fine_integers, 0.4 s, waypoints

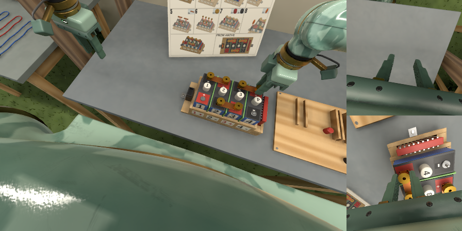R 458 -173 111, 0 1 -100, -100 4 0, 23. L 372 368 174, 0 0 -100, 13 99 0, 42. Base. Head 19 68. Camera 118 19 496, 36 12 -92, 32 -95 0
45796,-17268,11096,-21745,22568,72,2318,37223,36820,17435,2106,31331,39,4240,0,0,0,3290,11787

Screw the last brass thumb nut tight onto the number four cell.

45838,-17261,11071,-9660,29914,66,18,37268,36821,17423,2106,31336,37,4240,1,-2,-1,3290,11787
